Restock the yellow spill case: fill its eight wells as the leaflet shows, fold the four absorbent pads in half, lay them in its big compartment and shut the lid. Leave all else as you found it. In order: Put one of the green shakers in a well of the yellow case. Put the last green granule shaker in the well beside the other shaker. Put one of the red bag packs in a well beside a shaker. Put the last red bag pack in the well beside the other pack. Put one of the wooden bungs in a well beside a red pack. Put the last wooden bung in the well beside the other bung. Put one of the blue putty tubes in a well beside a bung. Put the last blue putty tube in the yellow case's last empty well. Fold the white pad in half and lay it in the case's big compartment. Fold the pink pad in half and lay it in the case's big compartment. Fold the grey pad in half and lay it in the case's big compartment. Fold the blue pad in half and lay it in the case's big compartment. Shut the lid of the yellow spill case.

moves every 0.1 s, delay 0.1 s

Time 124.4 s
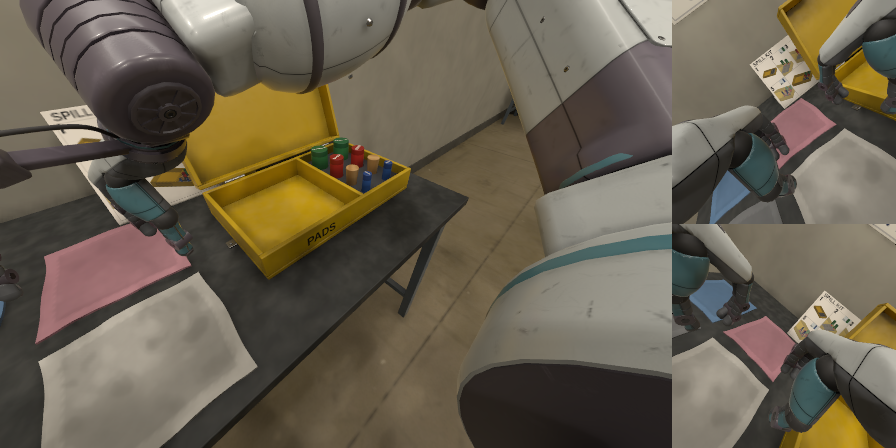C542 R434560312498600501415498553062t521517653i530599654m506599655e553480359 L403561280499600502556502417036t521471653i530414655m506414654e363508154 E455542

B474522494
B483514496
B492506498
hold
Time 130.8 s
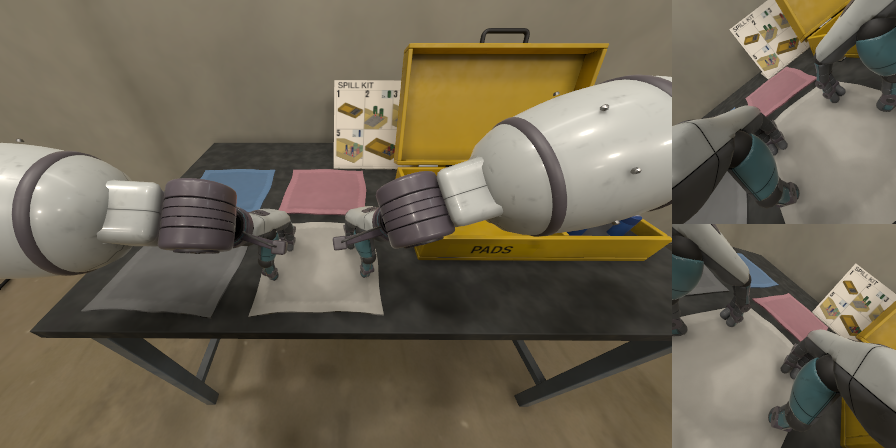C542 R513601337500600502476498597062t521517654i530599654m506599654e626501299 L468602333501600502482502402061t521483653i530401655m506401654e351526279 E500542

hold
R500503500499500500500
R500503501498500500500 L500503501498500501500t501500500
R499503501498500500500t500499500
Ri500500499
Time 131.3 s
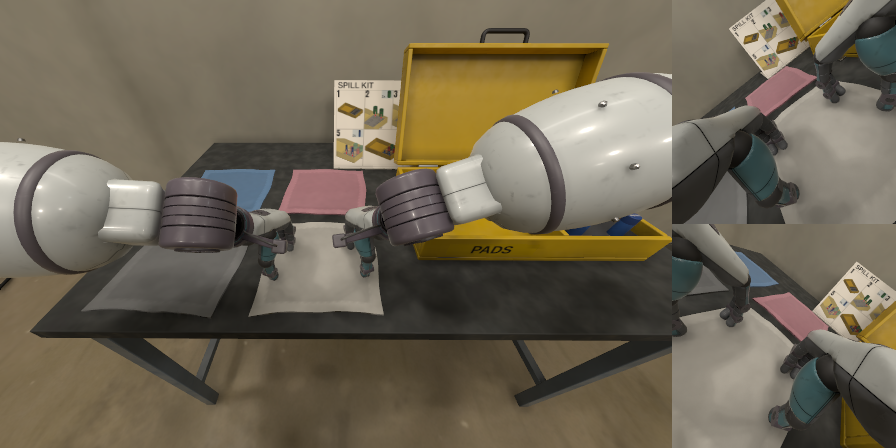C542 R513601337500600501477499597062t521517654i530599655m506599654e625501299 L468602333500600501482501402061t521483653i530401655m506401654e352526280 E500542

R500504500t501500499 L500503500
hold
Lm500499500
Li500499500
L500504500m499499501
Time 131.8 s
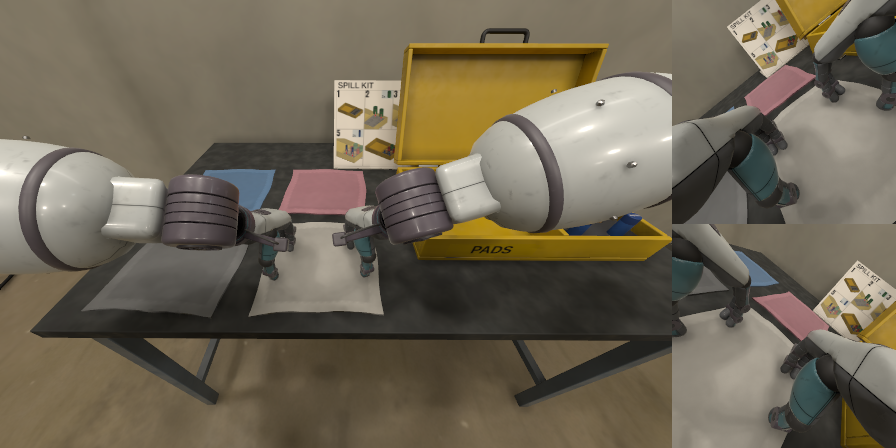C542 R513601337500600500477500597062t521516653i530599654m506599654e625501299 L468602333500600500482500402062t521483653i530401655m506401654e352526280 E500542

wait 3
Rt500504500i500497500m500497500 Lt501497500i500503500m500503500
R500504500500500500500t500505500i500495500m500496500 Lt501495500i500505500m500505500
hold
Rt500505500i500495500m500495500 Lt501500500i500505500m500506500
Li500505500
